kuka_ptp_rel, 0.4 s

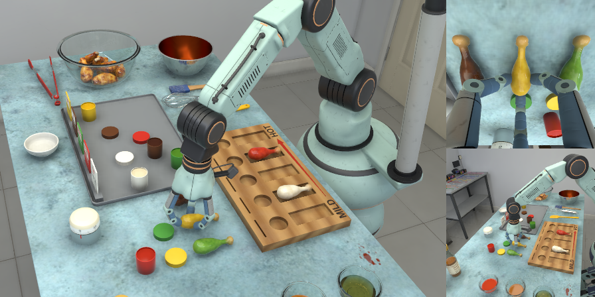R joints -23 26 90 -7 51 -34, 496 202 26, 8 0 -100, 50 87 4, 31, tips 0 -24 146, 20 12 146, -20 12 146. Torso joints 216. Base. Camera 822 978 871, -36 -71 -61, -91 41 7

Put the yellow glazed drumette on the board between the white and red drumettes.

PTP_REL {A1 -0.35, A2 -3.61, A3 0.63, A4 0.17, A5 2.97, A6 -0.05}
GRIP(16.4)
